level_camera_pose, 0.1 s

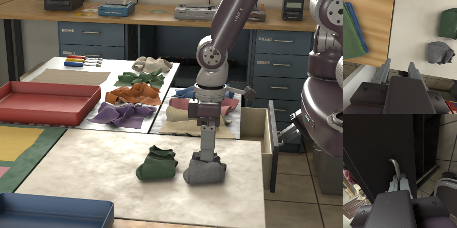R 405 749 1796, -77 64 7, 63 77 -8, 9. L 90 494 1117, 0 100 0, 12 0 99, 50. Base. Camera 1456, 1 34 94, 100 -2 0
R601687699423564507563577492009 L522623529500600500512500599050 B500500500

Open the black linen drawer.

R606687699424564508563577492000 L523623529
